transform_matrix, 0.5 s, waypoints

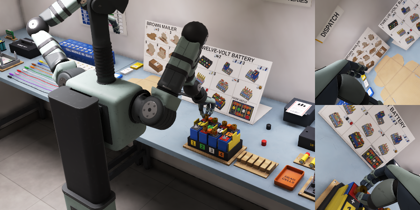R 462 -148 126, 0 1 -100, 99 -15 0, 14, tips 13 27 104, 20 52 105, 5 54 105, -8 36 47. L 435 360 401, 0 0 -100, -100 0 0, 81, tips 13 10 103, 18 -89 104, 3 -89 105, -11 -90 102. Base. Camera -854 -1016 1087, 66 57 -50, 63 -78 -6
right matrix: 0.146 0.989 0.003 0.462 0.989 -0.146 0.008 -0.148 0.008 0.002 -1.000 0.126; gripper: 0.014; thumb: 0.013 0.027 0.104; index: 0.020 0.052 0.105; middle: 0.005 0.054 0.105; ring: -0.008 0.036 0.047
left matrix: 0.000 -1.000 -0.002 0.435 -1.000 0.000 0.000 0.360 0.000 0.002 -1.000 0.401; gripper: 0.081; thumb: 0.013 0.010 0.103; index: 0.018 -0.089 0.104; middle: 0.003 -0.089 0.105; ring: -0.011 -0.090 0.102
base: 0.000 0.000 0.000

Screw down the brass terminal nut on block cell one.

right matrix: 0.944 0.331 0.002 0.463 0.331 -0.944 -0.002 -0.150 0.002 0.002 -1.000 0.127; gripper: 0.000; thumb: 0.013 0.042 0.098; index: 0.019 0.044 0.102; middle: 0.005 0.045 0.101
left matrix: 0.000 -1.000 -0.001 0.435 -1.000 0.000 0.000 0.360 0.000 0.001 -1.000 0.400
